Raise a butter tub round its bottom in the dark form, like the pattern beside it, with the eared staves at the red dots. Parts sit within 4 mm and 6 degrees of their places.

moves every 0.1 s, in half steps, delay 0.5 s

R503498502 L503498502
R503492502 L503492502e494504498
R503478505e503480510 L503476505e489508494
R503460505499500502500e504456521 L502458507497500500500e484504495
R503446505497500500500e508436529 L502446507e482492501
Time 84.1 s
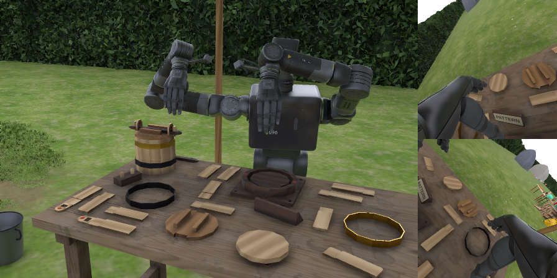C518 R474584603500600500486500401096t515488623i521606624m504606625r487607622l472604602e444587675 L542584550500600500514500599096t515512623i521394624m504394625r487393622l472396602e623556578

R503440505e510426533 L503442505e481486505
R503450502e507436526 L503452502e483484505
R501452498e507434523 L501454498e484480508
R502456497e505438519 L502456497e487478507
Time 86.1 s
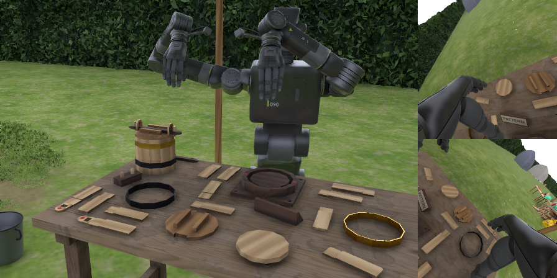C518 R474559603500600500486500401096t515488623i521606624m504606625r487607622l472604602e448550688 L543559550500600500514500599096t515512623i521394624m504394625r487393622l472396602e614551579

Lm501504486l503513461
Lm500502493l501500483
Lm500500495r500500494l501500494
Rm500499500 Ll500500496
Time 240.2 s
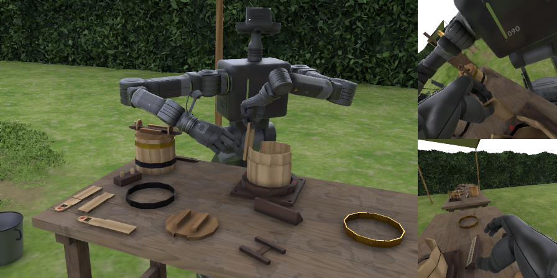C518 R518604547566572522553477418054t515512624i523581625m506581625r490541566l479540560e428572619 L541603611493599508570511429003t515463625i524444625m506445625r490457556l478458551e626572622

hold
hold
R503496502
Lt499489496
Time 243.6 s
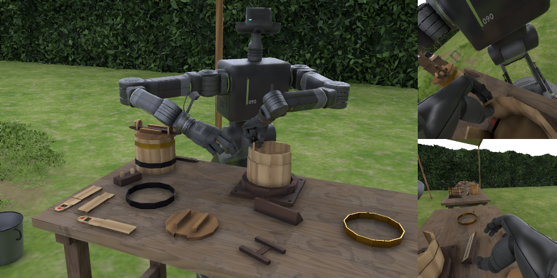C518 R514606547561576521556477420054t515512624i523581625m506581625r490541566l479540560e428572620 L546621608503599512557508418004t515464625i524444625m507445625r490457556l478458551e621576621

R466520488493490509500 L503448502500498500500r500502506l500501504
R466520488493488509500 L515442507500486500500r500501504e526466505
R469520488493488509500e511496486 L529450512500472500500r500503504l501501506e557468514
R473518486494488508500 L544460519498464499500r500501505
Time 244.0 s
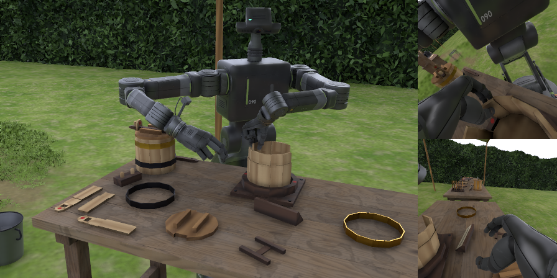C518 R504611545553582520564477427054t515512624i523581625m506581625r490541566l479540560e427572621 L546622608503599511557507418010t514466625i524441625m507442625r490457556l478458551e621576621

R473516486493488509500 L553466524497462500500l501501504
R473520489493488509500 L561476523497460500500
R476516489493488509500 L568482520498462499500
R477514490494488508500 L579488513500462497500r500500501e589486555
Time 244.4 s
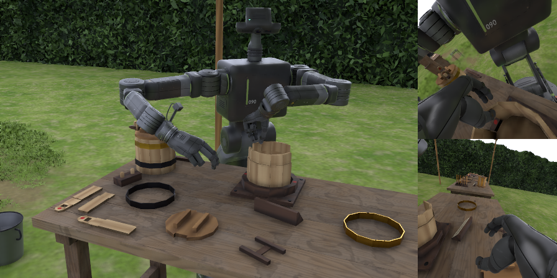C518 R497616543547586520570477432054t515512624i523581625m506581625r490541566l479540560e428573619 L547614608503599511560507420021t514471625i524436625m507435625r490459561l478460554e623572621

R483510492494488508500 L583492507498462499500e584484561
R487508495494488508500 L586494497498462499500
R488506496494488508500 L586496491500462497500
R491504498495490506500 L580496486501462498500
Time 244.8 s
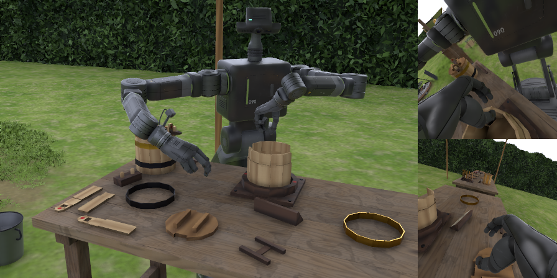C518 R491620539540589519577478440054t515512624i523581625m506581625r490541566l479540560e430572616 L557607612500600509579506439021t514472625i524435625m507435625r490460565l479461559e641568628

R496502499496494505500 L568494488501464498500
L541496494500478497500
hold
hold
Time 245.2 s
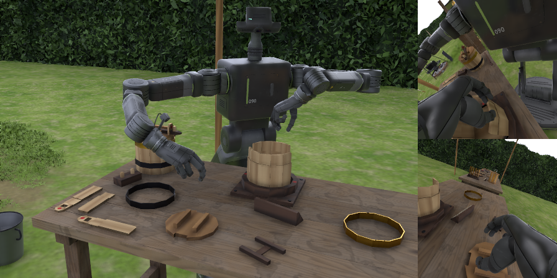C518 R487623537534592518583480448054t515512624i523581625m506581625r490541566l479540560e433572612 L574606613499600508593504463021t514472625i524435625m507435625r490460566l479461559e659565641

hold
hold
B499497495
B496491482
